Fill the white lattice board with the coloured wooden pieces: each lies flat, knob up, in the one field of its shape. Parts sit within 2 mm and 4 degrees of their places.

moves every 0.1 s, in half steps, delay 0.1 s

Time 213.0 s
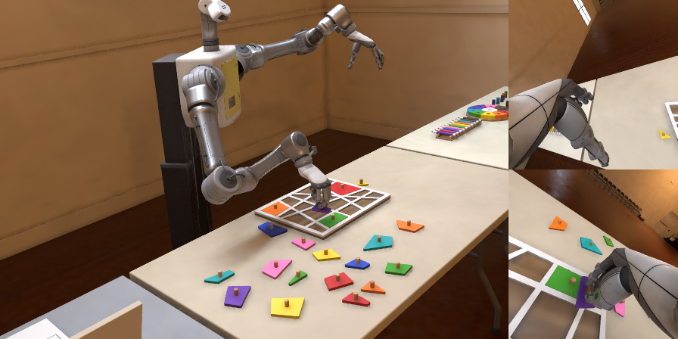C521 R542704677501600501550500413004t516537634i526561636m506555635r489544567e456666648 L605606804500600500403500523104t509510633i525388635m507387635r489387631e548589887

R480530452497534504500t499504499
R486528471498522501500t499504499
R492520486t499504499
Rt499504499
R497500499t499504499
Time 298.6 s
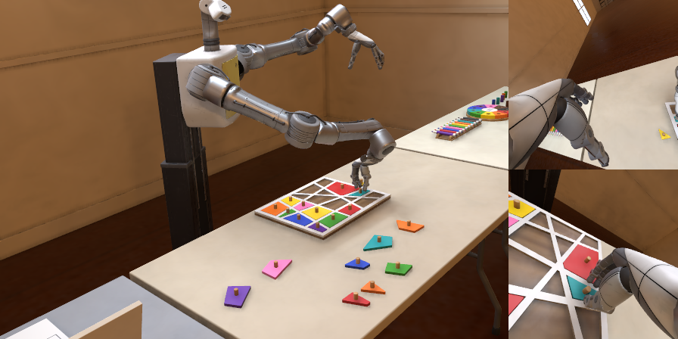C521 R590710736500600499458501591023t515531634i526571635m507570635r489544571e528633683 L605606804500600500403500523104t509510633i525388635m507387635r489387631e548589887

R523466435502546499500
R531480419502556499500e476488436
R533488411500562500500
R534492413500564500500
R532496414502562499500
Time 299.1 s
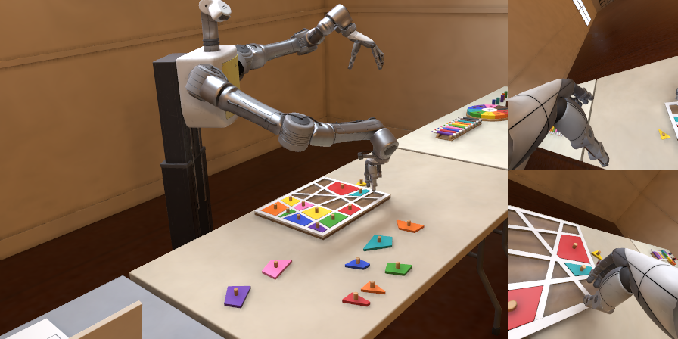C521 R598705718499600499502501600023t515531634i526571635m507570635r489544571e522630668 L605606804500600500403500523104t509510633i525388635m507387635r489387631e548589887

R532498414502562499500
R534498413499564498500
R534500413499564498500e477492467
R534500413499562498500
R534500413499562498500
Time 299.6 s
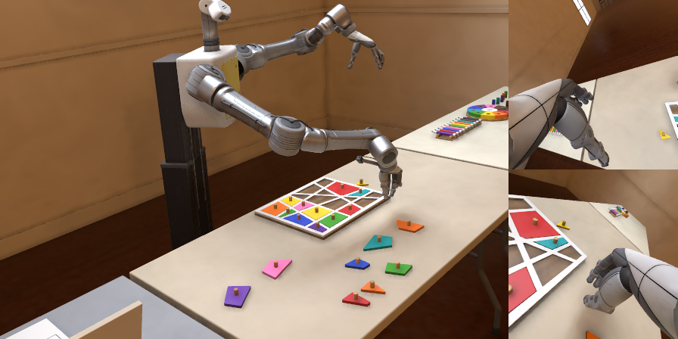C521 R608705693499600500562500579023t515531634i526571635m507570635r489544571e513629654 L605606804500600500403500523104t509510633i525388635m507387635r489387631e548589887

R534506413499564498500
R533510415499562498500
R528514427499554498500
R522518440499544498500
R515520457497532499500
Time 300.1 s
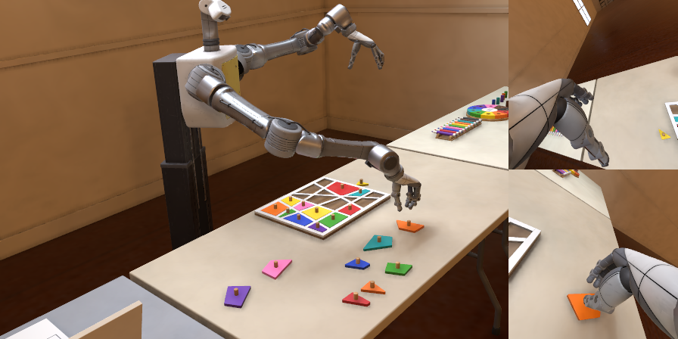C521 R617708672499600501593500538023t515531634i526571635m507570635r489544571e511630652 L605606804500600500403500523104t509510633i525388635m507387635r489387631e548589887

R508522473497520499500
R503514489497510499500
hold
R498498501499500498500
hold
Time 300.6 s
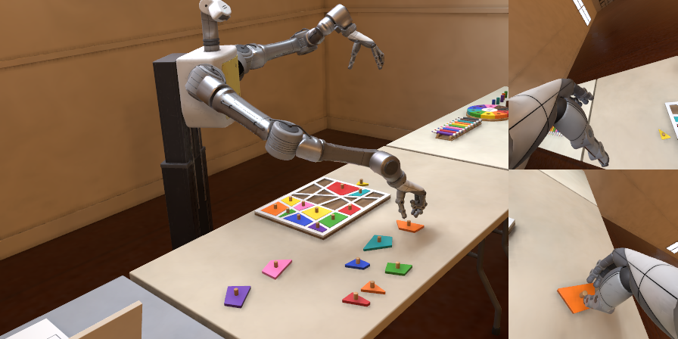C521 R619711668499600500596501528023t515531634i526571635m507570635r489544571e512632654 L605606804500600500403500523104t509510633i525388635m507387635r489387631e548589887

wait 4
R496498502
hold
hold
hold
R496506502t501503500i500496500m500497500
R496518500t501505500i500495500m500495500
R496526500i500495500m500495500
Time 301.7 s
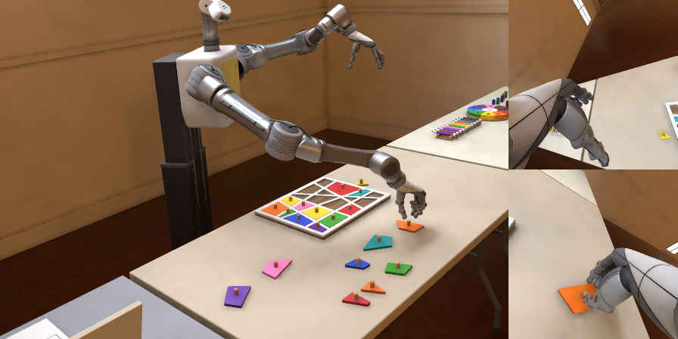C521 R619713668500600500596500529018t516534634i526568636m507568635r489544571e512633655 L605606804500600500403500523104t509510633i525388635m507387635r489387631e548589887

R496526502t501504500i500495500m500495500
R496520502t501504500i500495500m500495500
R496514500t501504500i500494500m500495500
Rt501504500i500494500m500495500
Rt500499500m500500499
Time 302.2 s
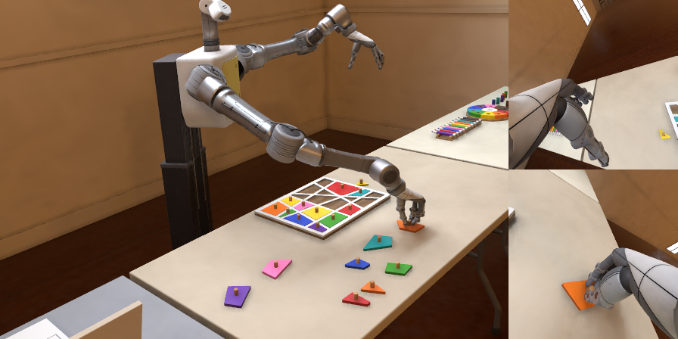C521 R619719668500600500596500529006t516538635i526560636m507561636r489544571e513636658 L605606804500600500403500523104t509510633i525388635m507387635r489387631e548589887

Rt500504499i499499499m500499499r500500499
Rr500500497
Rt501506499i499499499m500497500
Rr500500497
R498494501
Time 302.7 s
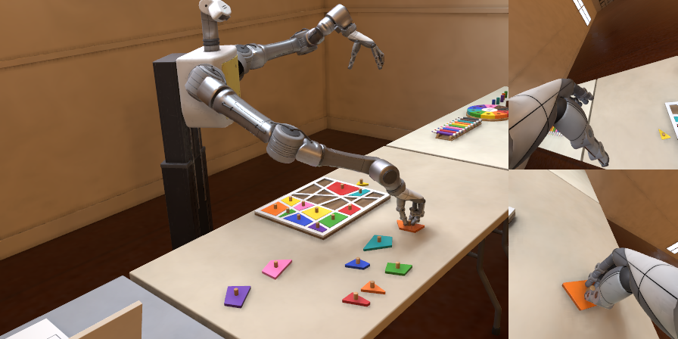C521 R619719668500600500596500529005t517539635i526560636m507561636r489544569e513636658 L605606804500600500403500523104t509510633i525388635m507387635r489387631e548589887

R496482502500502500500e505488497
R494466506500506500500
R485452518500518500500
R474446535500534500500
R465454549500550500500
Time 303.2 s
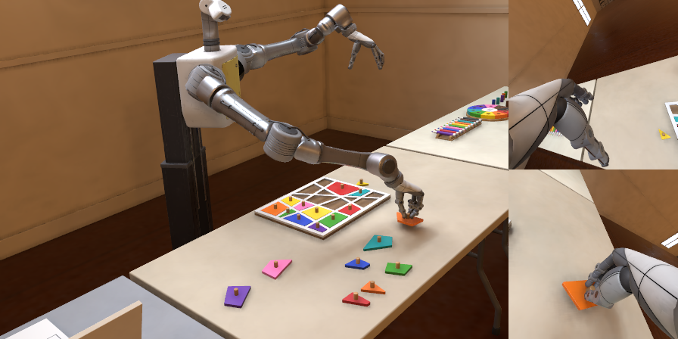C521 R616710672500600500599501515005t517539635i526560636m507561636r489544567e508634651 L605606803500600500403500523104t509510633i525388635m507387635r489387631e548589887

R463462557500558500500
R463474561500562500500
R464480563500562500500
R463488561500562500500
R462492560500562500500
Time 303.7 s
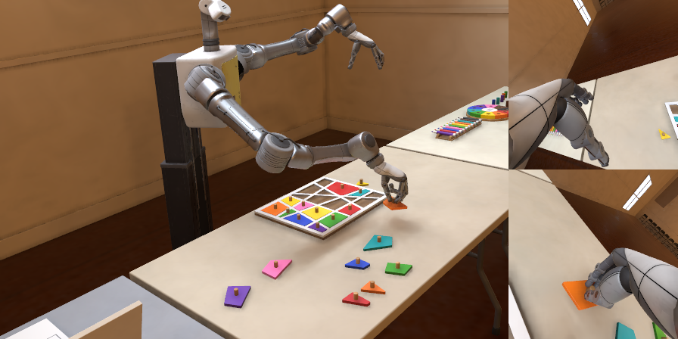C521 R607703688500600501592500461005t517539635i526560636m507561636r489544567e504645655 L605606804500600500403500523104t509510633i525388635m507387635r489387631e548589887

R462498560498562501500
R463502561499562503500e529534573
R461506562499562503500e530532579
R460506561499562503500e528532588
R460510561499562503500e525534596
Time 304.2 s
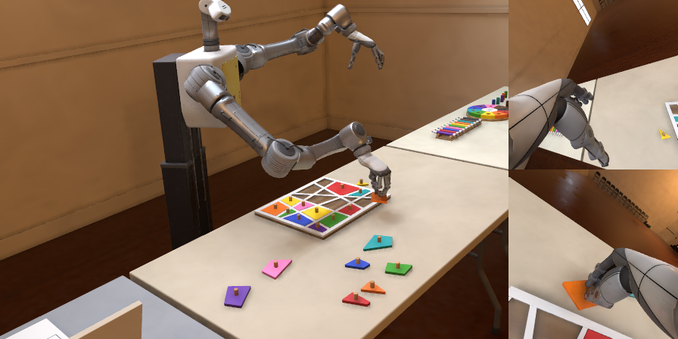C521 R597703704501600501556500417005t517539635i526560636m507561636r489544567e509655673 L605606804500600500403500523104t509510633i525388635m507387635r489387631e548589887

R462514560499560503500e522530598
R465518553499554503500e518524591
R471520543499544503500e513516577
R478524530499532503500
R485524518498520501500
